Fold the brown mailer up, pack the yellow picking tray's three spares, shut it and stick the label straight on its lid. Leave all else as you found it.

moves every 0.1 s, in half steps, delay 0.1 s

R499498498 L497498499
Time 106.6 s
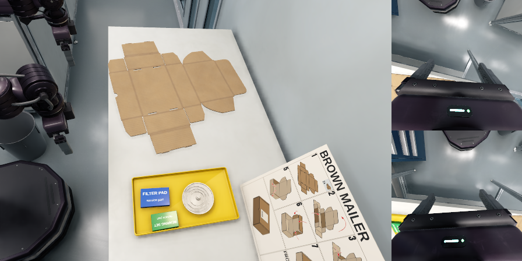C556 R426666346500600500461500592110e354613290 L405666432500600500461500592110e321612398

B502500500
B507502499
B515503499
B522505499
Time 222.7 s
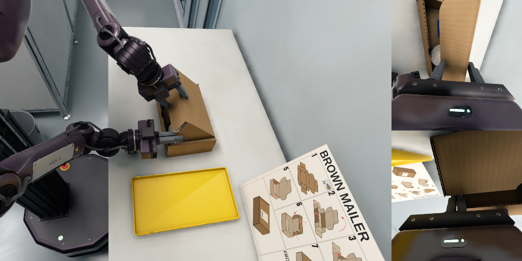C556 R512660349598501519482495598002e422611285 L506648373555582513580443519055e427600441

R498498501500500500538
hold
hold
hold
hold
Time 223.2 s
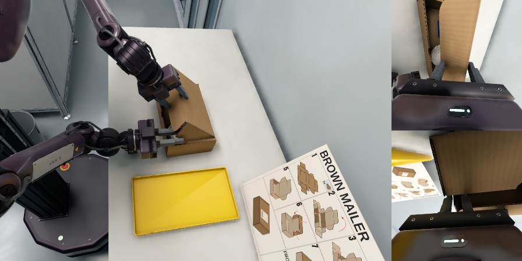C556 R512660349598501518482495598036e422611285 L506648373555582513580443519055e427600441

hold
R484498495
R452498487
R441490475502490499500
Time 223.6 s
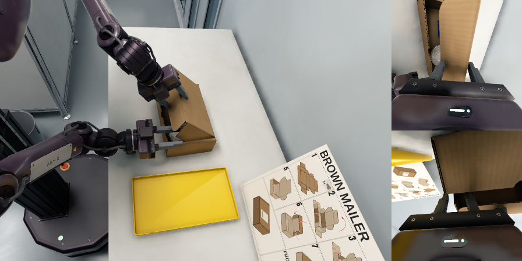C556 R507660348598501519482495598040e419611283 L506648373555582513580443519055e427600441

R471466459503470501500e490462388
R509448448504452503500e515436349
R540450452505440502500e556420355
R562466460503432501500e587416388
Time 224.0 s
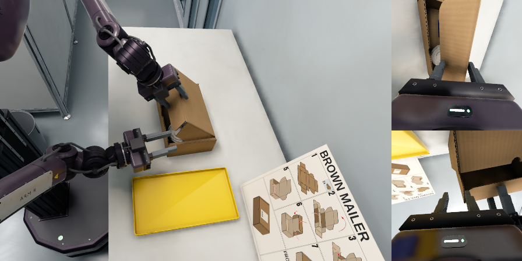C556 R507651338587501549451492587040e423599255 L506648373556582513580443519056e427600441

R580484471497430499500e602432432
R592502481494430497500
R597516496487432500500
R597522512477436503500e620482538
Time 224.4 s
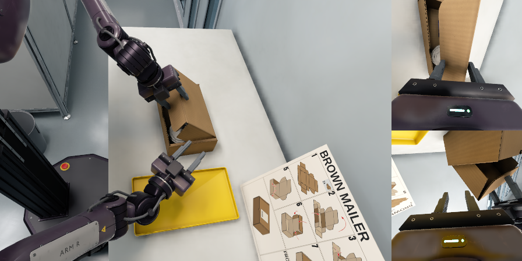C556 R526652334551504586414496551040e446588248 L506648373555582513580443519056e427600442

R590522533469444505500e622484559
R578522553461452507500e628476579
R565522572450458508500e631460598
R552522585443462508500e626446617
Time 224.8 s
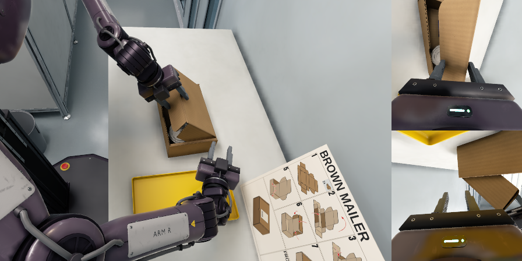C556 R545657345515532594401500516040e473583265 L506648373556582513580443519056e427600442

R535522592438468503500 L497500504
R522520592436472498500
R501516592434474492500
R488512592434478487500
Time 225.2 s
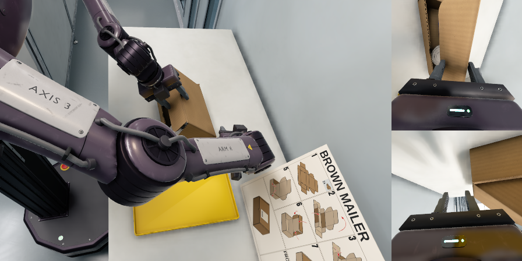C556 R550663366496572570400503492040e491571292 L506648373556582513580443519056e427600442

R476520583445482486500
R471530572459488488500
R461532546476494493500 L498500501
R458522520
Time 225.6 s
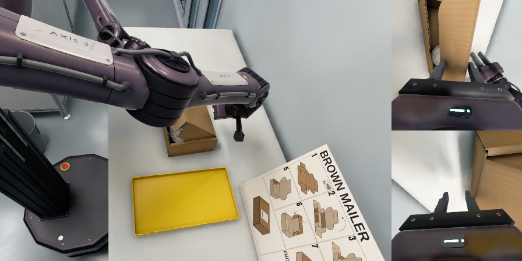C556 R545669381497590543402506480040e492568313 L506648373556582513580443519056e427600442

R470514500 L495512496
L492526493
L491534496
L490538498
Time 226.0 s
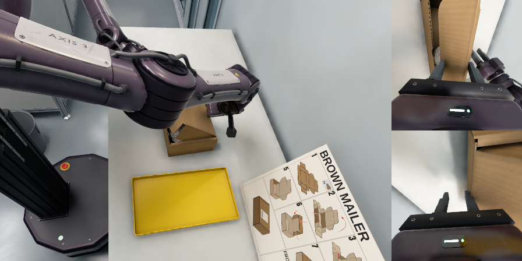C556 R542670381498590543402507480039e492568311 L505651373556582513580443519056e428599442

L493538499
L495536498
L494526497498500513500
L493514495493500529500
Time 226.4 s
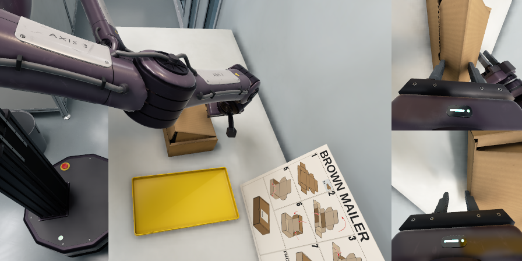C556 R542670381498591542402507480039e492568311 L503659372553584513582446520055e425601440

L489510497491500539500
L488510499491500539500
L489508501494500526500
L494506501498500513500
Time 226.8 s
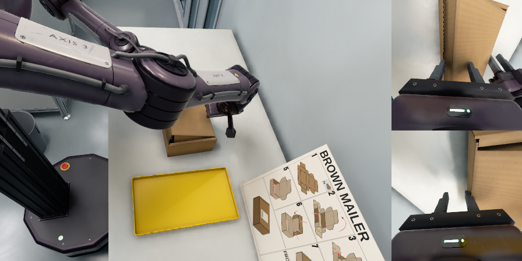C556 R542671381497590543402506480040e492569311 L501661372530595507592469522055e413610423

hold
hold
R496498500500500500492 L498500501500500500530
hold
hold
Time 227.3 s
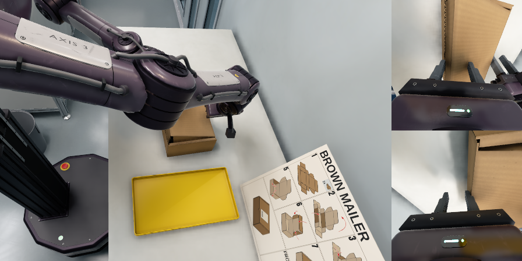C556 R541671381497590543402506480040e492569311 L501661372529596507593471522055e413611422

hold
hold
hold
R496496497 L497500499
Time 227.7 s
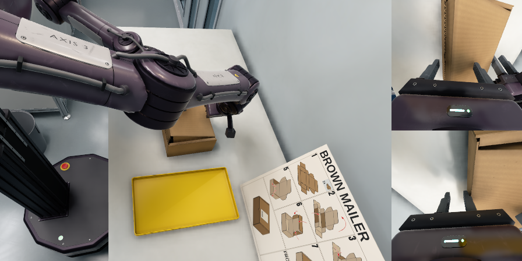C556 R541671381497590543402506480032e492569311 L501662372528596507593471522085e413611422

R504478482509500500500 L492512498
R512454464522500502500 L485526497
R507444440538500503500 L486528496
R489444424548498501500 L491528496
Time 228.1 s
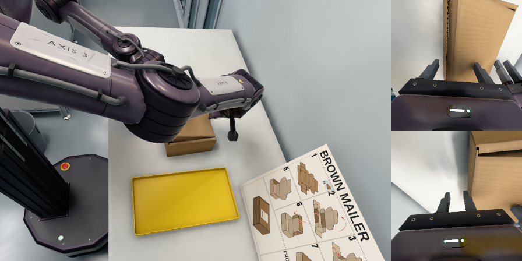C556 R543664377496585553402508481032e493568294 L500665372529596507593470522085e412610423

R479444409553498501500e465506358 L495524498
R473440406556498499500e453506373 L497520499
R468444402554498496500 L497516499
R465448401548496492500 L498508501
